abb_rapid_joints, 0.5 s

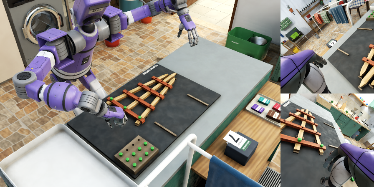R joints 131 62 -99 91 119 -58 -41, 552 -235 84, -1 2 -100, 46 89 2, 22, tips 15 28 124, 24 66 125, 6 65 125, -10 40 66. L joints 123 85 -60 106 94 -83 8, 472 387 229, 0 0 -100, -97 25 0, 96, tips 15 12 123, 21 -106 124, 4 -106 125, -13 -107 122. Torso joints 341. Base. Camera 1214 -783 1007, -52 55 -65, 73 68 0
T_ROB_R: MoveAbsJ [130.5,61.7,-99.0,91.1,118.5,-57.9,-41.1], vmax, fine, tool0;
T_ROB_R: g_MoveTo 22.4;
T_ROB_R: Set_thumb [14.7,28.1,124.3];
T_ROB_R: Set_index [24.3,65.7,124.8];
T_ROB_R: Set_middle [5.7,65.2,124.7];
T_ROB_R: Set_ring [-9.9,40.1,66.2];
T_ROB_L: MoveAbsJ [122.6,84.8,-59.7,105.9,93.6,-82.6,8.1], vmax, fine, tool0;
T_ROB_L: g_MoveTo 96.0;
T_ROB_L: Set_thumb [15.1,12.0,123.1];
T_ROB_L: Set_index [21.1,-105.7,124.2];
T_ROB_L: Set_middle [4.0,-106.2,125.3];
T_ROB_L: Set_ring [-12.5,-106.9,121.5];
Set_torso [340.8];
Set_base [0.0,0.0,0.0];

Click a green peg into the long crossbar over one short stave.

T_ROB_R: MoveAbsJ [129.2,53.7,-99.0,68.9,120.6,-59.5,-44.8], vmax, fine, tool0;
T_ROB_R: g_MoveTo 22.5;
T_ROB_R: Set_thumb [14.7,28.2,124.3];
T_ROB_R: Set_index [24.3,65.0,125.3];
T_ROB_R: Set_middle [5.7,65.0,124.7];
T_ROB_R: Set_ring [-9.9,40.1,66.3];
T_ROB_L: MoveAbsJ [122.7,84.8,-59.7,105.9,93.7,-82.7,8.1], vmax, fine, tool0;
